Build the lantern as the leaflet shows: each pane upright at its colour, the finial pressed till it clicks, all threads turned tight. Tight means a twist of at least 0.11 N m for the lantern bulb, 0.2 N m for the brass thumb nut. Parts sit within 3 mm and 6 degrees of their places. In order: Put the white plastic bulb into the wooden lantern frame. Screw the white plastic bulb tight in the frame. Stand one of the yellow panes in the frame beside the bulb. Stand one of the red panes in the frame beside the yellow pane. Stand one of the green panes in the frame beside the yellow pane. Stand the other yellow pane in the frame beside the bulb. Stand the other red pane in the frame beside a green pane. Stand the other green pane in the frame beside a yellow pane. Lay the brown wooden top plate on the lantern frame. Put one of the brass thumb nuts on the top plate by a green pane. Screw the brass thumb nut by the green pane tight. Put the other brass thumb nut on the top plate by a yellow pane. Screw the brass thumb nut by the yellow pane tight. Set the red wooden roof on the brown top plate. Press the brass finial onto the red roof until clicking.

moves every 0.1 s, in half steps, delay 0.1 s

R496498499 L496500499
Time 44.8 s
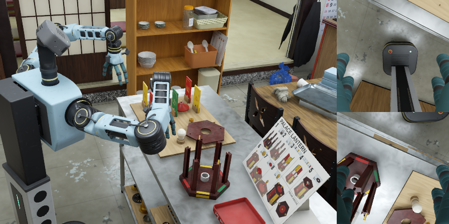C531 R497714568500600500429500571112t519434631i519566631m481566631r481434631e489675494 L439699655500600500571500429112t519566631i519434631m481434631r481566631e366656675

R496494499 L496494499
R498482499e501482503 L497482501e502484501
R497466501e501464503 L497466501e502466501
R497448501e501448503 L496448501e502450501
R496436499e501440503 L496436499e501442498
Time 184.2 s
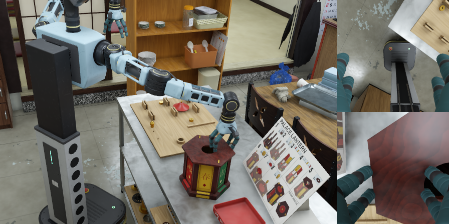C531 R567735569500600500406500465066t519466631i519548632m481549631r481467631e492664574 L429674746500600500582500443112t519566631i519434631m481434631r481566631e354631753

Rt500495500i500505500m500505500r500495500
Rt500478500i500516500m500515500r500477500
R496498498t500481500i500516499r500480500
Ri500508499m500507500r500485500
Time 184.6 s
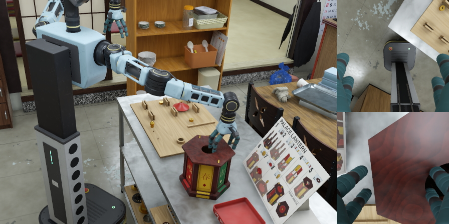C531 R567736569500600500406500465089t519453631i519559632m481558632r481455632e492664574 L429674746500600500582500443112t519566631i519434631m481434631r481566631e354631753

R496494498t500496500i500498499m500497499
R496478500i500492500m500492500
R496456502i500491500m500492500
R493424512500496498500m500495500e485496485
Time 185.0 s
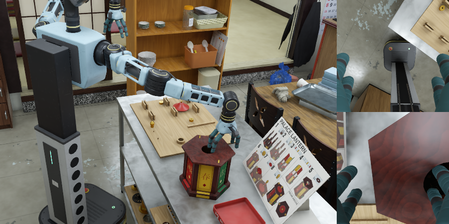C531 R567734568500600500406500465098t519445631i519559632m481558631r481446631e492664574 L429674746500600500582500443112t519566631i519434631m481434631r481566631e354631753

R488404531500492498500t500506500m500496500r500505500e479496481
R478420567500482498500t500512500i500490500m500489500r500511500
R470452604500472500500t500512500i500489500m500489500r500511500
R465480630500464500500t500512500i500490500m500489500r500511500
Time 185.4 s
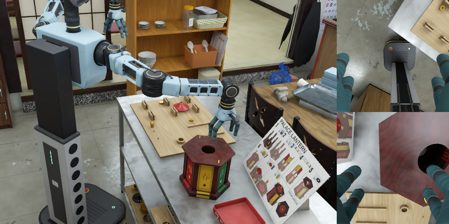C531 R565721575501600500409501460082t519453631i519551632m481550632r481451631e488663571 L429674746500600500582500443112t519566631i519434631m481434631r481566631e354631753

R462492642500462500500t500512500i500490500m500490500r500511500
R460496646500460502500t500512500i500490500m500489500r500511500
R458498648502460502500t500512500i500489500m500489500r500512500e517504515
R458498648502460502500t500505500i500489500m500489500r500511500
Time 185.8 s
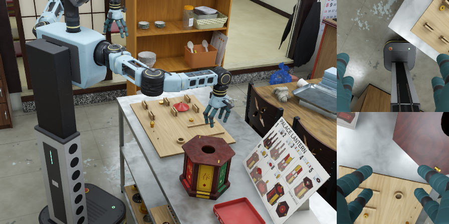C531 R560720598501600499419501441056t519467631i519539632m481538632r481464631e487662570 L429674746500600500582500443112t519566631i519434631m481434631r481566631e354631753

R458498648502460502500t500505500i500489500m500494500r500505500
R460498648502460502500i500494500m500494500r500505500
R460500648502460500500t500502499i500498499m500498499r500502499
R458500648502460500500t500506499i500492498m500490498r500511498
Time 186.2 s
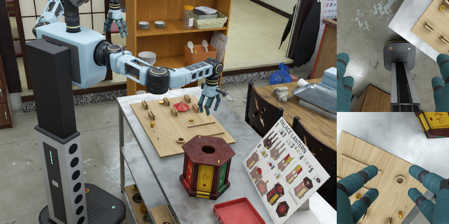C531 R553720623501600499435500424040t519473631i519529632m481529632r481471631e492662574 L429674746500600500582500443112t519566631i519434631m481434631r481566631e354631753

R458500646502460500500t499500500i500498500m500498500r500502500
R458502646502460502500t500499500i500499500m500499500
R460506644502460502500
R460516644502462500500r500498500
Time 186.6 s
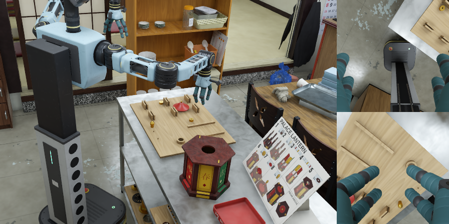C531 R547720647501600500454500411036t518474631i519526631m481526631r481475631e500661584 L429674746500600500582500443112t519566631i519434631m481434631r481566631e354631753

R462530640502462500500
R463548632502464500500r500499500
R465566622502466500500e535504600
R470582604502472500500e527508597
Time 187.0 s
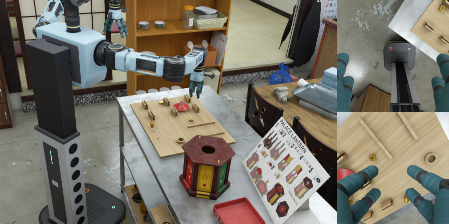C531 R542726671500600500474500403037t519473631i519527631m481526631r481474631e509661599 L429674746500600500582500443112t519566631i519434631m481434631r481566631e354631752

R475592586502478500500
R482604565502482498500
R485612549502486498500
R490618533502490498500
